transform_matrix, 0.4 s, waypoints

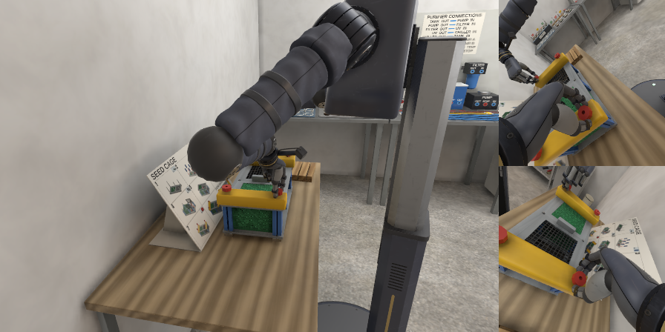R 515 -213 184, 0 0 -100, -19 98 0, 27, tips 15 25 125, 23 67 125, 6 65 126, -10 40 66, -22 39 60. L 263 71 185, 0 0 -100, -14 99 0, 26, tips 15 -24 125, 24 -65 126, 6 -66 125, -10 -40 66, -22 -39 59. Base. Camera -69 875 647, 43 -81 -40, -89 -46 -3
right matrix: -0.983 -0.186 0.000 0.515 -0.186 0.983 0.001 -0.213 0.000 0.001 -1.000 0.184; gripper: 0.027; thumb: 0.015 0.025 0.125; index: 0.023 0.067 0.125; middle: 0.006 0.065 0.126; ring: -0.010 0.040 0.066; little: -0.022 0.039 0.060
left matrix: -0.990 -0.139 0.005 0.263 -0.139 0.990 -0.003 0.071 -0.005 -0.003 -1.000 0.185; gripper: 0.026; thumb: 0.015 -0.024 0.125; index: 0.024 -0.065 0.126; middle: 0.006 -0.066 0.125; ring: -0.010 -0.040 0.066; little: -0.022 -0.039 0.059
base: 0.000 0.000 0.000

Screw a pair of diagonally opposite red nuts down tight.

right matrix: -0.992 -0.126 -0.001 0.515 -0.126 0.992 0.002 -0.213 0.000 0.002 -1.000 0.185; gripper: 0.010; thumb: 0.015 0.032 0.123; index: 0.023 0.065 0.125; middle: 0.006 0.060 0.124; ring: -0.010 0.041 0.065; little: -0.021 0.039 0.058
left matrix: -0.999 -0.044 0.004 0.263 -0.044 0.999 -0.003 0.070 -0.004 -0.004 -1.000 0.185; gripper: 0.010; thumb: 0.016 -0.036 0.122; index: 0.023 -0.059 0.125; middle: 0.006 -0.062 0.124; ring: -0.010 -0.040 0.064; little: -0.021 -0.039 0.059
